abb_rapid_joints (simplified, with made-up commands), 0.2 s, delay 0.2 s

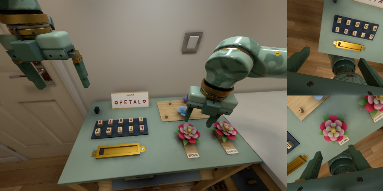R joints 131 65 -101 136 -109 112 -114, 372 -254 173, 0 0 -100, -53 -85 0, 60. L joints 139 31 -98 93 163 -123 95, 490 137 309, 0 0 -100, -18 -98 0, 110. Torso joints 221. Base. Camera 202 -20 465, 75 -18 -63, -24 -97 0
T_ROB_R: MoveAbsJ [130.7,65.3,-101.2,135.9,-109.1,111.6,-114.4], v10, fine, tool0;
T_ROB_R: g_MoveTo 60.3;
T_ROB_L: MoveAbsJ [138.7,30.7,-97.9,93.0,163.1,-122.6,94.9], v10, fine, tool0;
T_ROB_L: g_MoveTo 110.0;
Set_torso [221.0];
Set_base [0.0,0.0,0.0];

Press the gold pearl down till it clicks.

Stop;
